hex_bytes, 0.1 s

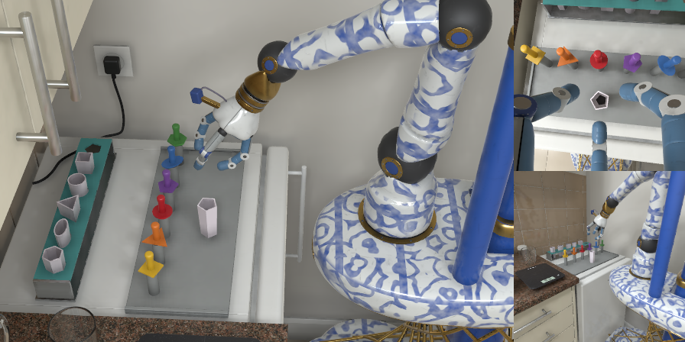R -99 1023 1153, -53 84 -6, 39 31 87, 50, tips 0 -33 147, 29 16 147, -28 16 147. Base. Camera 2091, 0 68 74, 100 0 0

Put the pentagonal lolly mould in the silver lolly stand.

7D582986F7F47D6816A63800800800800800800800800800800800800
